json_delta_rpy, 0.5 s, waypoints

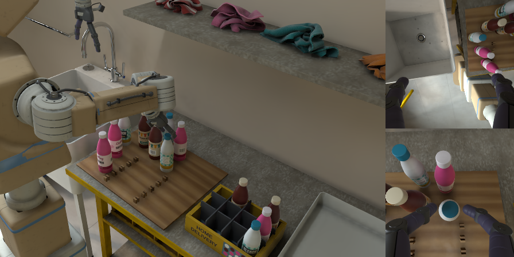R 529 -120 198, 51 1 -86, 2 -100 0, 40, tips 0 -28 146, 0 28 146. L 454 281 454, 0 0 -100, 0 -100 0, 126, tips 0 75 146, 0 -74 147. Base. Camera -275 -959 1051, 61 54 -58, 70 -71 7

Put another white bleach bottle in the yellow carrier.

{"right": {"position": {"x": -0.5, "y": 0.3, "z": -16.1}, "rotation": {"roll": 0.1, "pitch": -0.5, "yaw": -0.8}, "grip": 0.08, "thumb": {"thumb_x": 0.0, "thumb_y": 12.3, "thumb_z": 0.0}, "index": {"index_x": 0.0, "index_y": -9.6, "index_z": 0.9}}, "left": {"position": {"x": 0.0, "y": -0.3, "z": 0.1}, "rotation": {"roll": 0.0, "pitch": -0.1, "yaw": 0.0}}}
